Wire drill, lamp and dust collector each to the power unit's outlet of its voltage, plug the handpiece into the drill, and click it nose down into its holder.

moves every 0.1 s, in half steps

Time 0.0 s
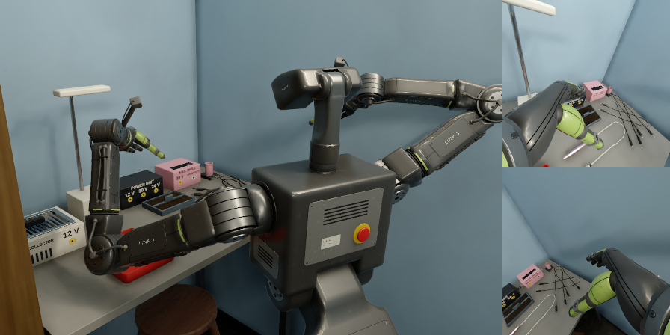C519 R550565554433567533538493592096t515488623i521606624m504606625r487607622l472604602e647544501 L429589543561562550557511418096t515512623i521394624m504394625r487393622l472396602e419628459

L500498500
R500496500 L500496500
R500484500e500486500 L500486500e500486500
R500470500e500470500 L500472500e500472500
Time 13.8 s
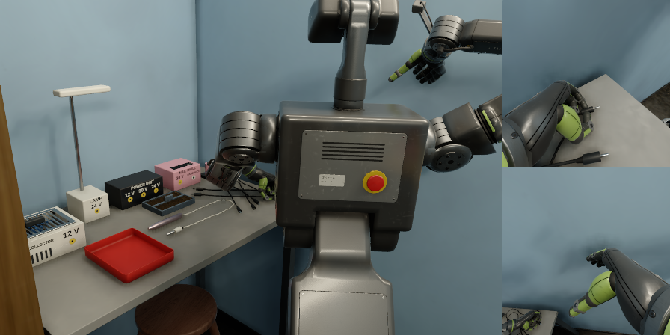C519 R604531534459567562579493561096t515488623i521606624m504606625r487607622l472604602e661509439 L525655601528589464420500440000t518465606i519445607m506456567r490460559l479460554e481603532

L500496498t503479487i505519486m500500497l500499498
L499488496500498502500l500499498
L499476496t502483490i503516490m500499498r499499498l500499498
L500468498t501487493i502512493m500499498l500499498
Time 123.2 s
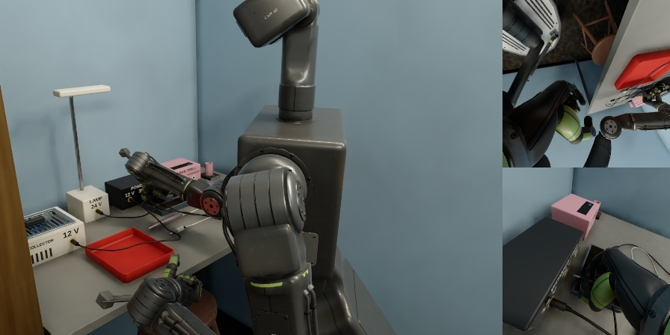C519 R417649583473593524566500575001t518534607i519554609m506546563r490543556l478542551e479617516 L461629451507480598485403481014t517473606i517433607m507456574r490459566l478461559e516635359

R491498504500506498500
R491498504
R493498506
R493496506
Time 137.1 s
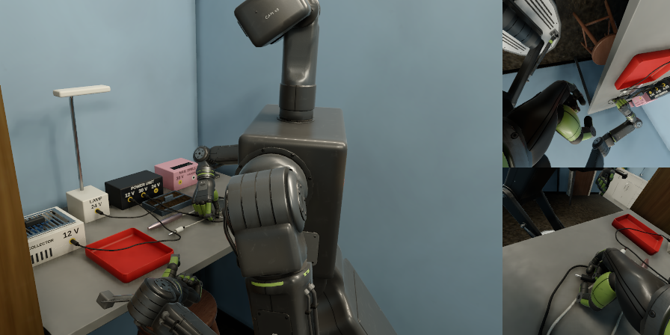C519 R473655561530595493477500403009t518530607i518564608m506544575r490540566l478539559e524593557 L461629451507480598485403481014t517473606i517433607m507456574r490459566l478461559e516634359

Ri500495500
R500500498t500503500i501494500
hold
Rt500498500i501494500
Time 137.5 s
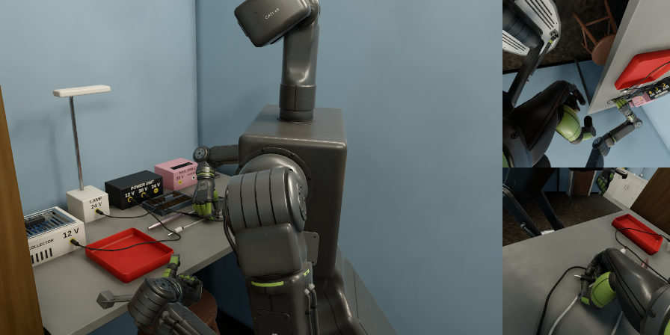C519 R473655561530595493477500403003t518533607i519558608m506544575r490540566l478539559e524593557 L461629451507480598485403481014t517473606i517433607m507456574r490459566l478461559e516634359

Rt500497500i501494500
Rt500502499i500497498m500500499
Rt500510496i501492494m500500497r500500498l501500498
R500502500t501516493i502488491r500500497
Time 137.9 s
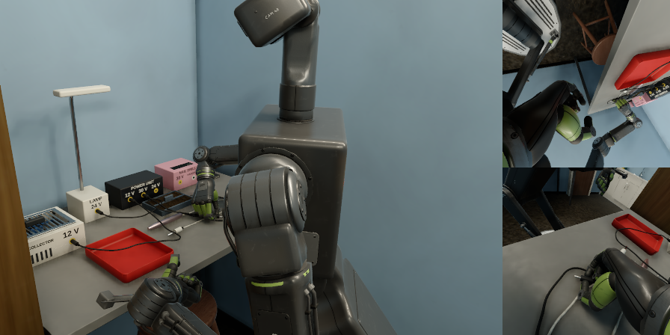C519 R473655561530595493477500403001t518533606i519555607m507544573r490540565l479539558e524593557 L461629451507480598485403481014t517473606i517433607m507456574r490459566l478461559e516635359

Rt501516492i503486492m500500497r500500497l501501497
Rm500500497r500500497
Rt501516492i502486492m500500497r500500497l501500498
Rm500500497r500500497l500500498
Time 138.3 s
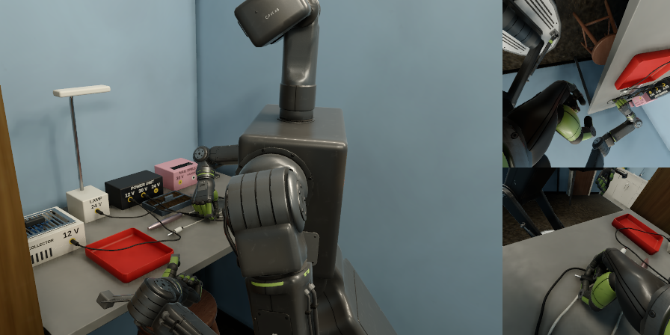C519 R473655561530595493477500403000t518534606i519554608m507544569r490540561l479540556e524593557 L461629451507480598485403481014t517473606i517433607m507456574r490459566l478461559e516634359

Ri503485491m500500497r500500497l500500498
hold
Rt502516491m500500497r500501497l500501498
hold
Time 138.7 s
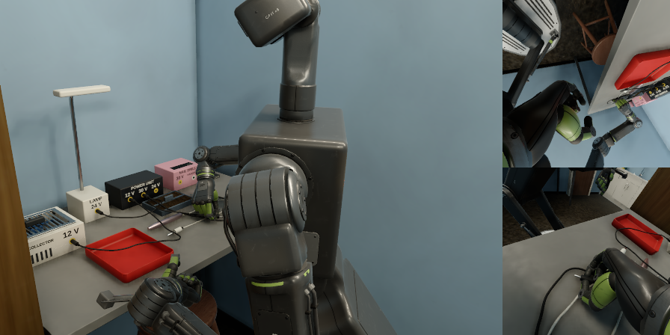C519 R473655561530595493477500403000t518534606i519554608m507544566r490541558l479541553e524593557 L461629451507480598485403481014t517473606i517433607m507456574r490459566l478461559e516634359

Rm500500497l500501498
Rm500501498r499501498l500501498
R500496498t502522486i504481486
R500494500t503523485i505480485m500501499r500501499
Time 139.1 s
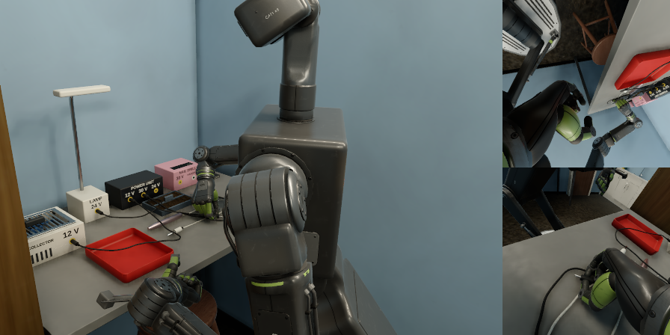C519 R473655561530595493477500403000t518534606i519554608m507545563r490542556l478542551e524593557 L461629451507480598485403481014t517473606i517433607m507456574r490459566l478461559e516635359

R500488502i505479485r500502499
R501478504
R503470505
R503468505
